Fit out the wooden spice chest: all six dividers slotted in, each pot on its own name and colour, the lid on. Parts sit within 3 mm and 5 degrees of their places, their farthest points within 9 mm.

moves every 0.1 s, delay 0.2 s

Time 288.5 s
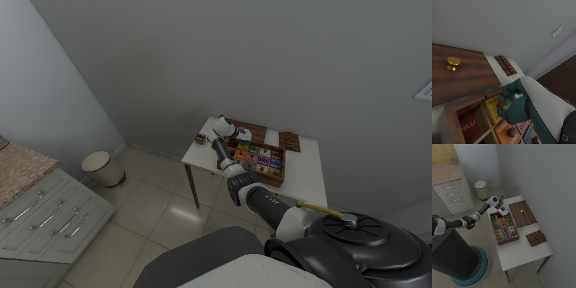C548 R541657391517599504594483528009t515535624i524560626m506558625r490543556l478542551e524615302

R499503499
R499501499t501511497i499494498
hold
hold
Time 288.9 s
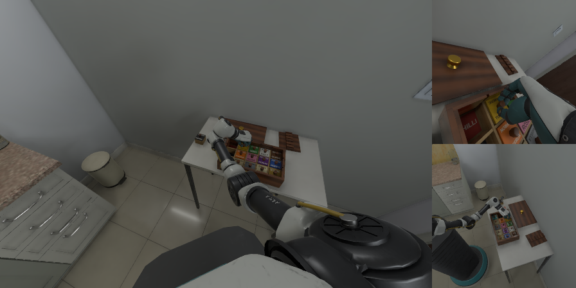C548 R541658391517599504594483528009t515535624i524560626m506558625r490543556l478542551e524615302

hold
R500499499t501507498i500496499m500497499
R500498499t500502500i500499500m500499500
Rt500498500i500502500m500502500
R499498499t500497500i499504500m500504500
hold
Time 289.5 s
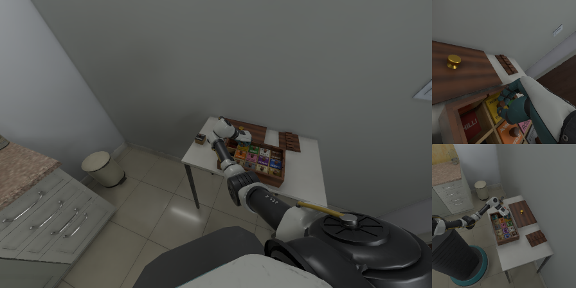C548 R541658391517599504594483528010t515534625i524560626m506559625r490543556l478542551e524615302

Ri500502500m500502500
Rt500499500r500499502l500499501
R499497498r500497503l500498503
R500495498r500497504l501498506
R500492498r500499506l500499504
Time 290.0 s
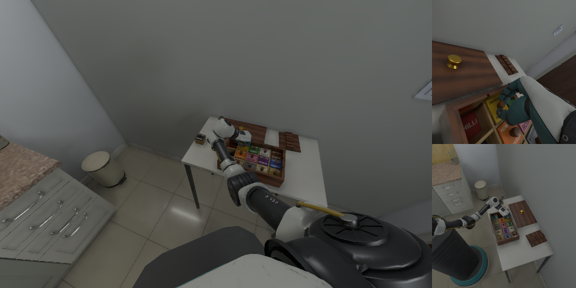C548 R541658391517599504594483528016t515531624i524563626m506562625r490542557l478542551e524615302

R500487499r500500505l500500502
R499483499i500499500r500500504l500500502
R499478499
R499478499r500500502
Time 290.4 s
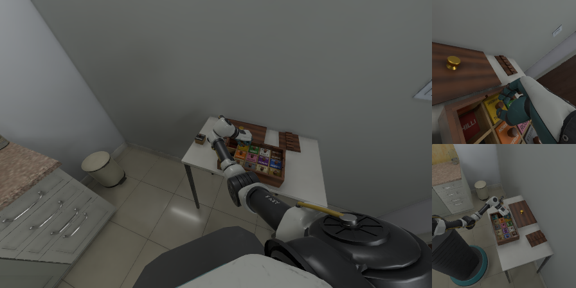C548 R541656391516599504594483528017t515531624i524563626m506562625r490540563l478540556e524615302

R500481499l500500501
R500488499
R500493498l501500501
hold
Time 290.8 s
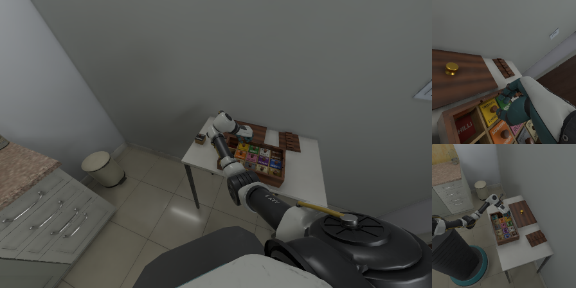C548 R541649391516599504594483528016t515531624i524562626m506562625r490540566l478540558e524614303

hold
R499499499l500499501
hold
hold
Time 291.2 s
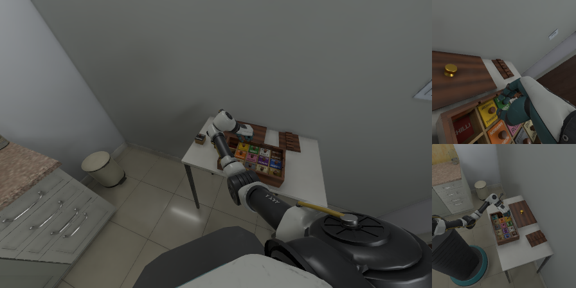C548 R541648391517599504594483528016t515531624i524562626m506562625r490540566l479540559e524614303

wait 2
B503497505
B511490519
B521481537
B529475549
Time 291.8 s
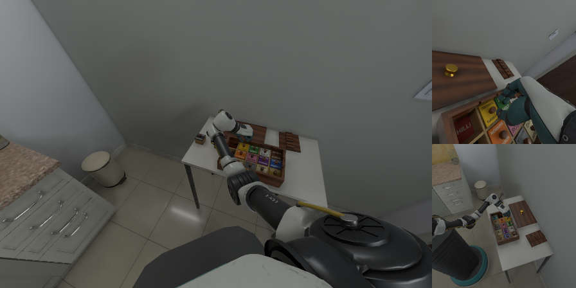C548 R541648391517599504594483528016t515531624i524562626m506562625r490540566l479539560e524614306

B530474551
B524479541
B513489522
hold
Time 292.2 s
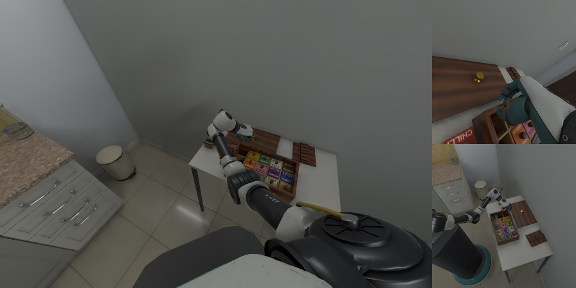C548 R541649391516599504595483528016t515531624i524562626m506562625r490540566l479539560e523614304

hold
hold
hold
hold
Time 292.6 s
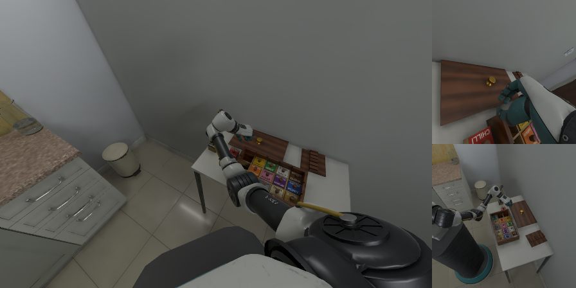C548 R541647390517598505594483528016t515531624i524562626m506562625r490540566l479539560e524615302

hold
hold
hold
hold
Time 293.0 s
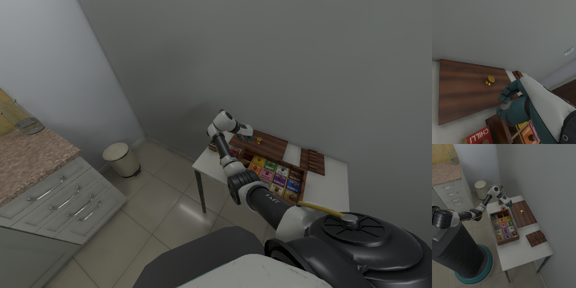C548 R541648391516599504595483528016t515531624i524562626m506562625r490540566l479539560e524614302

hold
R498496498t500498500i500502500m500502500
R494494497t500497500i500503500m500503500
R484493492501499498500
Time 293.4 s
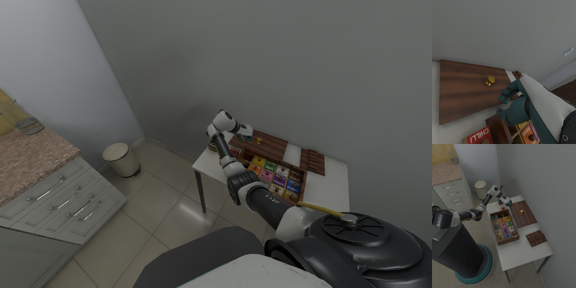C548 R541648391517599504594483528016t515531624i524562626m506562625r490540566l479539560e524614303

R474496485501499497500
R466506480502498496500
R464516480502498497500
R474522486501499498500
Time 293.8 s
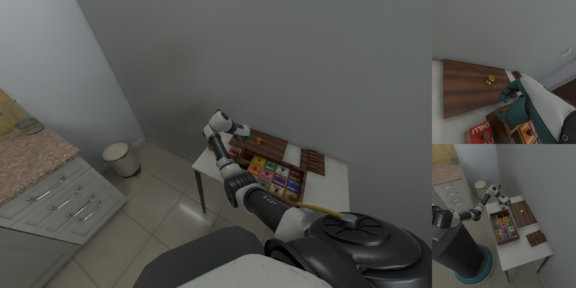C548 R534647387519598505594480529022t514528624i524565626m506565625r490540566l479539560e518616298

R488520493500500499500
R497513498
R500507499
hold
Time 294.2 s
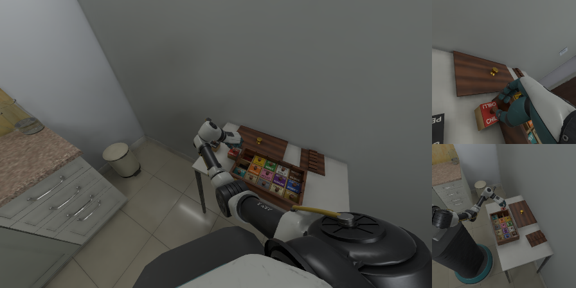C548 R526655383522597507593477530022t514528624i524565626m506565625r490540566l479539560e515618295

R499499498
hold
hold
hold
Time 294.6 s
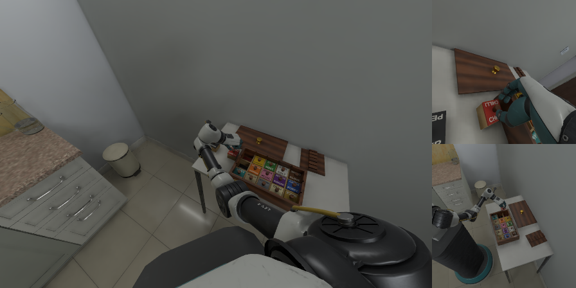C548 R526656383521597507593478530022t514528624i524565626m506565625r490540566l479539560e515618295

R500504499500499500500
R500509499
R500512499
R500509499501499499500
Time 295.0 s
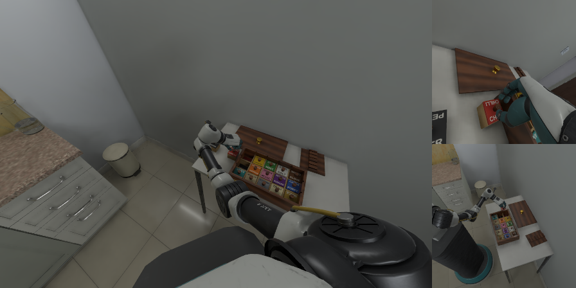C548 R526658383521597507593478531022t514528624i524565626m506565625r490540566l479539560e515618295

R500505498
hold
hold
R499498499
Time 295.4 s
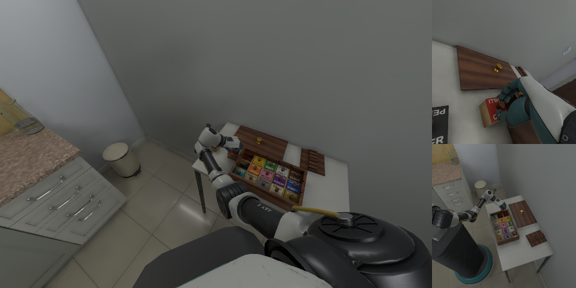C548 R526661383522597507592477531022t514528624i524565626m506565625r490540566l479539560e515618294

hold
Rt501506500i500494500m500495500
R499499499
Rt500506500i500494500m500495500
Rt500505500i500494500m500495500
R500499499t500499500i500499500m500495500
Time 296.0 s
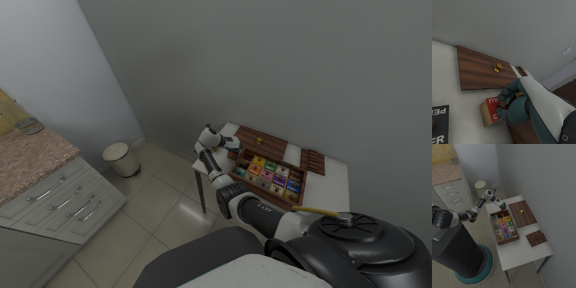C548 R526661383522597507592477531013t515533625i524560626m506561625r490540566l479539560e515618294

Rt501504499i499497499m500498499
Rt501509497i499495498m500497498r500500498l500501498
Rt501510497m500498498r500500497l501500497
Ri499496498l501501497
Rr500500497l501501497
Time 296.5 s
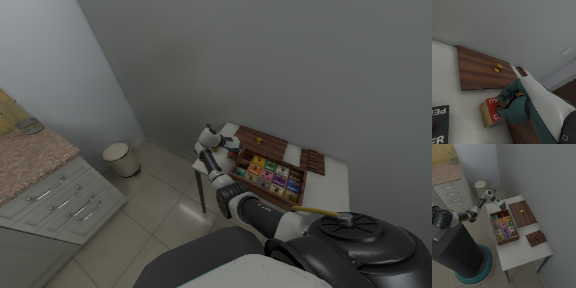C548 R526661383522597507592477531010t515534624i524559626m506559625r490540564l479539558e515618294

Ri499495498m500497498r500500497
Rm500496498l500500498
R499496499r500500497l500500498
R499493499l500500498
R499487499r500501497l500501498
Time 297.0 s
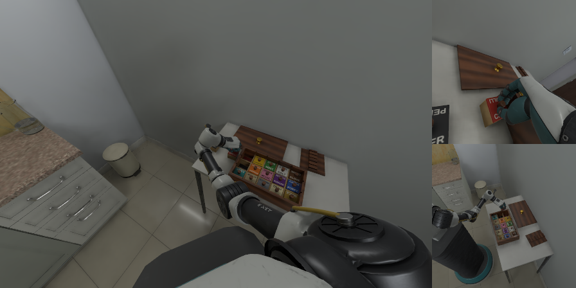C548 R526661383522597507592477531010t515535624i524559625m507560625r490540560l479540554e515618294

R499480498t501509497l500501498
R499466498
R500452498t501510497i498494498r499501499l500501499
R502441498m499495498r499501499
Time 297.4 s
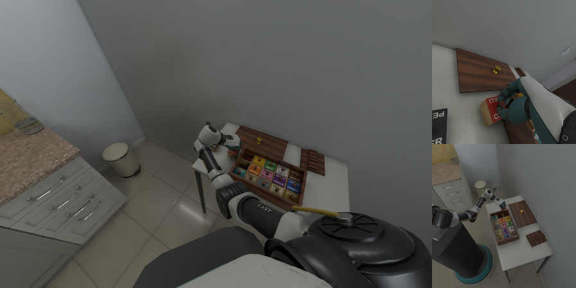C548 R526655383522597507592477531010t515535624i524559625m507560625r490541558l478541552e515618294

R507440494500500501500
R521453485t502510497r500501499
R536472476499501502500
R545496470
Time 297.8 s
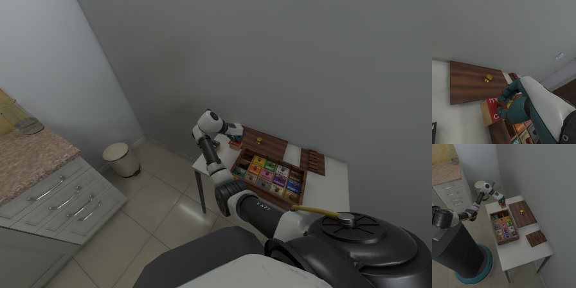C548 R530634381521598508592478532009t515535624i523559625m506559625r490542557l478542551e515617295

R544512470499500502500
R530527478
R514533489
R502529497
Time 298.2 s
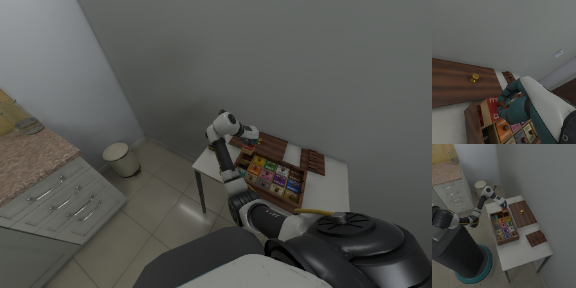C548 R545637371518598507593481532009t515535624i523559625m506559625r490542556l478542551e527626287

R499518499
R499508500
R500504499
hold
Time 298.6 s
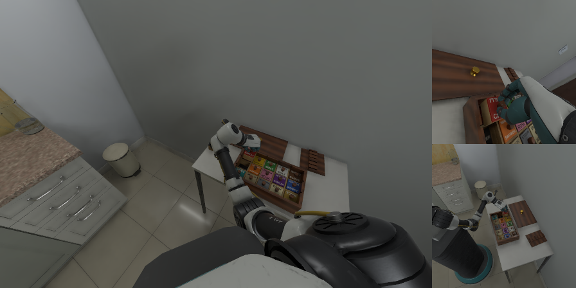C548 R546646370518598506593481532009t515535624i523559625m506559625r490542556l478542551e529628284

Rt500511497m500496499r500501499
hold
hold
hold
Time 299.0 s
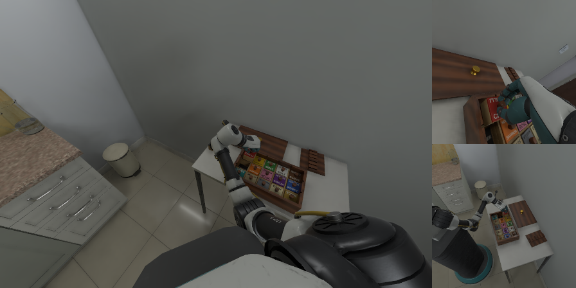C548 R546647370518598506593481531009t515535624i523559625m506559625r490543556l478542551e529628284

hold
R498498499
hold
hold
hold
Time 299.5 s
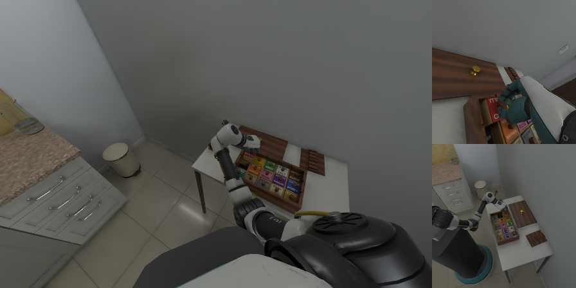C548 R546647370518598506593481531009t515535624i523559625m506559625r490543556l478542551e529628284

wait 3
R499499500
R499500502
R498501504499501501500
R498501504
R498501504
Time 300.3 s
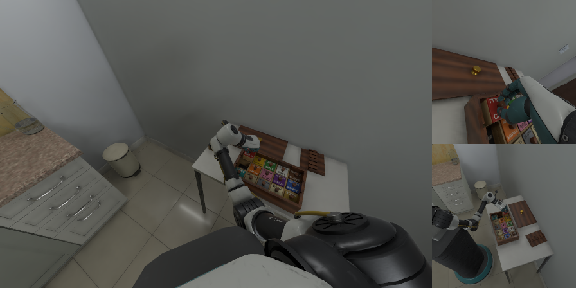C548 R546648371518598506593481531009t515535624i523559625m506559625r490543556l478542551e529628285

R498501504
R498501503500500500500
R499503500
R499504499
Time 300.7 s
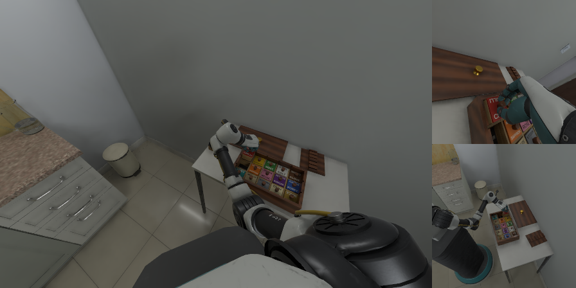C548 R545649373518598505593482531009t515535624i523559625m506559625r490543556l478542551e529627287

R500505498
R500504499
R500504498
R499504499
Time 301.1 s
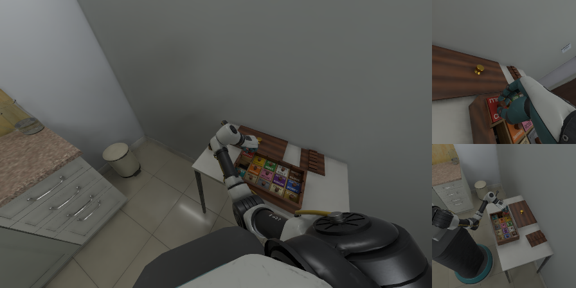C548 R545651373517598505593482531009t515535624i523559625m506559625r490543556l478542551e529627286

R499505499
R499504499
R499504498
R499504498
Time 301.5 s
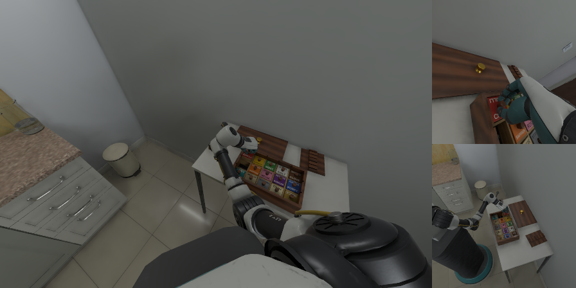C548 R545654373517598505593482531009t515535624i523559625m506559625r490543556l478542551e529627286

R499505499
R500504499
R500504499
R500504499500500500500
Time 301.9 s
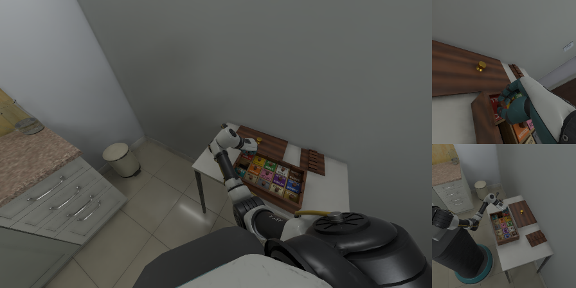C548 R545656373517598505593482531009t515535624i523559625m506559625r490543556l478542551e529628285

R499504499
R499504499
R499503499
hold
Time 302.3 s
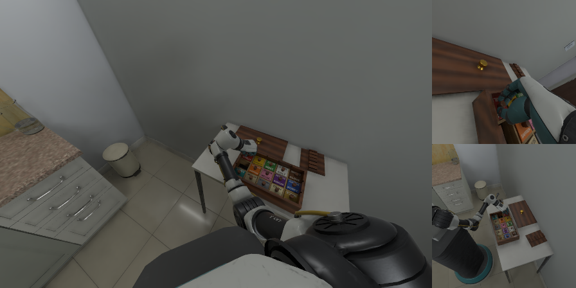C548 R545659373517598505593482531009t515535624i523559625m506559625r490543556l478542551e529628285

hold
Rt501508498i499495499m500496498
R500498499t500503499i500498499m500499499
Rt500499500i500501500m500501500
Rt500497500i500503500m500503500
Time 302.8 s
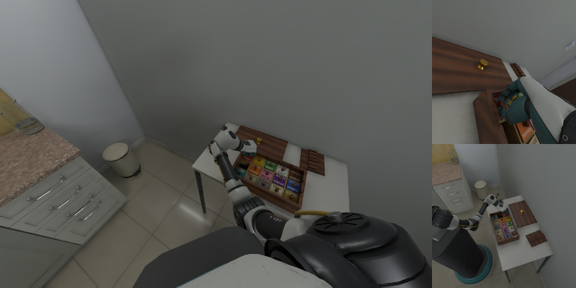C548 R545659373517598505593482531010t514535624i524559626m506559625r490543556l478542551e529628285

Ri500503500m500503500
Rt500498500
Rr500499502l500499501
R499497499t500497500i500504500m500503500r500498504l501498503
R499494499t501497500i500505500r500499503l501497504
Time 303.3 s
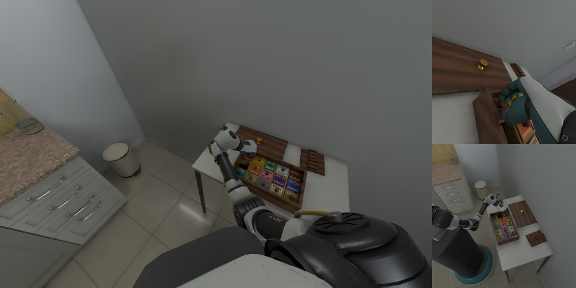C548 R545659373517598505593482531016t514532624i524562625m506563625r490543556l478542551e529628285

R497489500500499500500t501496500r500499506l501499505
R495482502500496501500i500502500m501501500r500499505l500499504
R490478505501492501500t500499500i500499500r500500504l500500503
R484477510502486502500r500500502
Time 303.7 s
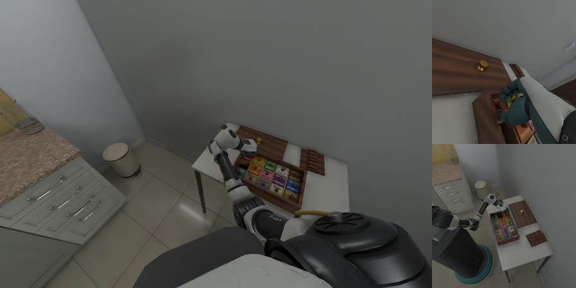C548 R544656374517598505593482533023t515528624i524567625m506565625r490541563l479539557e529628285

R479481513502481503500r500500502l500500502
R477485515502479503500
R476490514502479504500
R476492514502479504500
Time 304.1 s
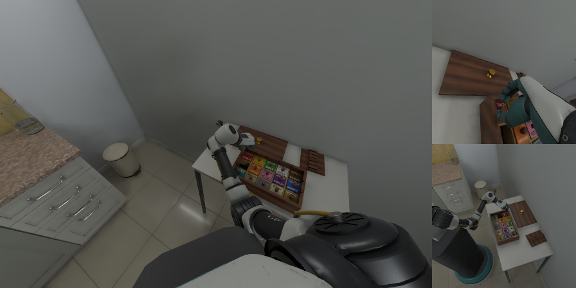C548 R537649379512599510584485552022t515528624i524565625m507566625r490541565l478539559e526627285

R475495514502479504500
R475496514501479504500
R474497513501479504500
R473497513501478504500
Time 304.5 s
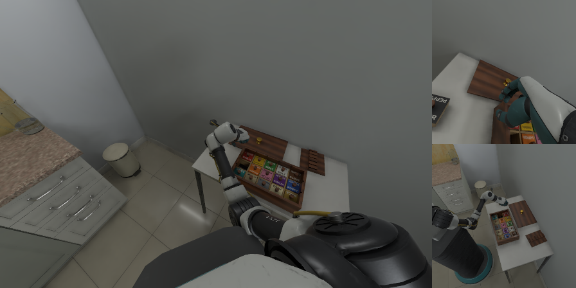C548 R528647385503599514567487573022t515528624i524565625m507566625r490541565l478539560e525627285

R473498513501478504500
R473498513500479505500
R473498513500479505500
R472498513500480505500
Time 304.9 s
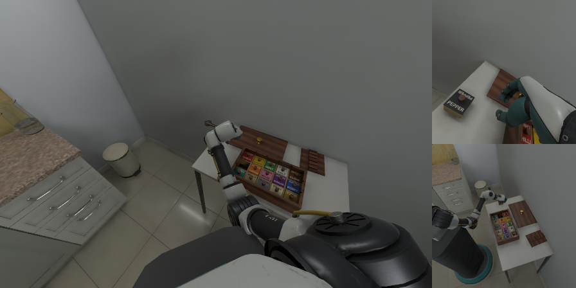C548 R517647391493599514543490590022t515528624i524565625m507566625r490541565l478539560e524626287

R471500513499480504500
R470501513499479504500
R472507512499481504500
R477515510499485504500
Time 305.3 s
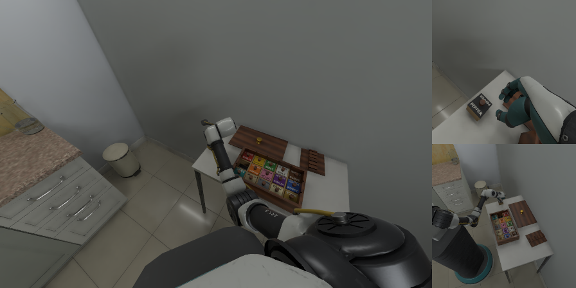C548 R505647396484598510517493598022t515528624i524565625m507566625r490541565l478539560e523623291

R484519506499490503500
R493518502
R498512499
R500507498
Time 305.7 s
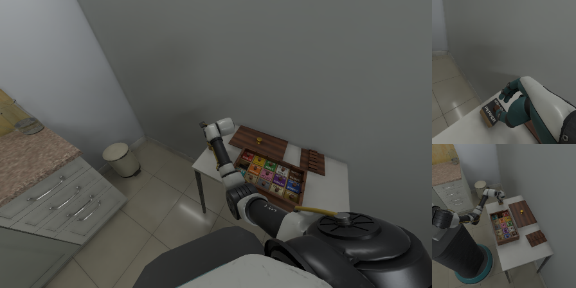C548 R498654399479598505502495600022t515528624i524565625m507566625r490541565l478539560e523621294

hold
hold
R499499499
hold
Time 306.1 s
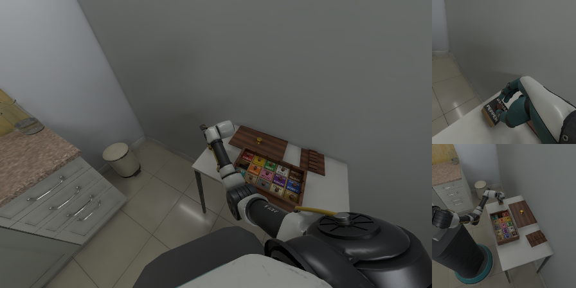C548 R498656399479598506502495600022t515528624i524565625m507566625r490541565l478539560e524621294

hold
R499503499
R499508499
R499511499
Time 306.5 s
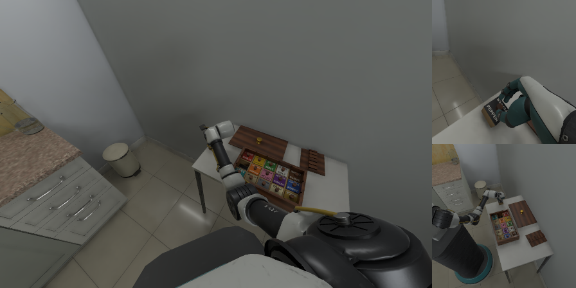C548 R498657399479598506502495600022t515528624i524565625m507566625r490541565l478539560e524621294

R499509499
R499505499
hold
hold
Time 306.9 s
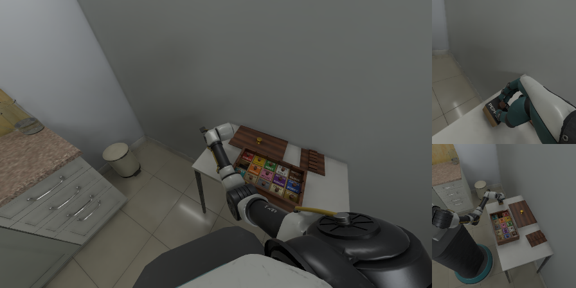C548 R498661399479598505502495600022t515528624i524565625m507566625r490541565l478539560e524621294

R500498499
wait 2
Rt500505500i500495500m500495500
R499499499
Ri500495500m500495500
Rt500504500i500495500m500495500
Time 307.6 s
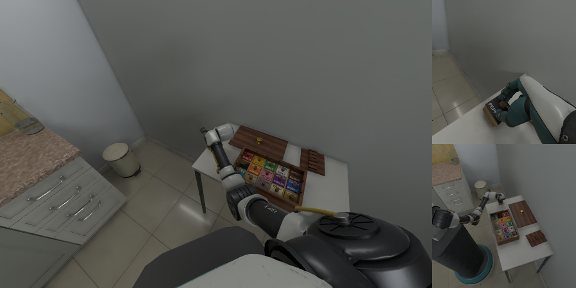C548 R498661399479598506502495600016t515531624i524562625m507562625r490541565l478539560e524621294

Rt500504500i500495500m500495500
R500499499500499500500t500499500i500495500m499500500
Rt500503499i500499499m499498499
Rt501508498i499498499m500497499l501500499
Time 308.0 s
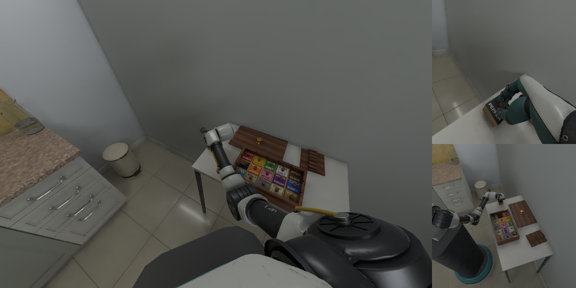C548 R498661399479598506502495600011t515532625i524557626m507559626r490541565l478539560e524621294

Rt501511497i499498499m500495498r500500497l501500497
Ri499497499
Ri499496499r500500497
Rr500500497l501500497
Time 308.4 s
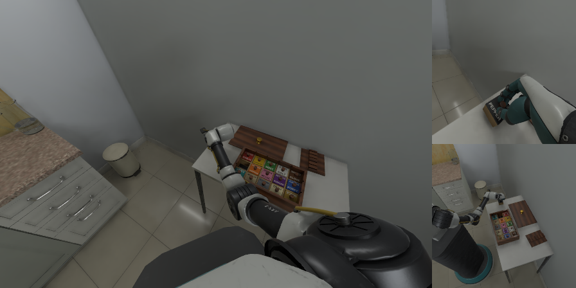C548 R498661399479598505501495600010t515534624i524558626m506559625r490541563l479539557e524621294

R499498498t500508498
R499496498
R499492498r500500497l500500498
R500484499
R501475498
